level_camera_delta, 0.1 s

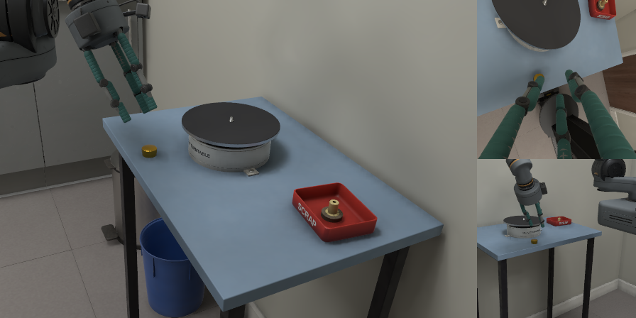R -160 370 846, 49 83 -29, 71 -56 -42, 48. Camera 477, 4 48 87, 100 -7 0

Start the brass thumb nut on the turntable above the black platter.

R503519503520524527500
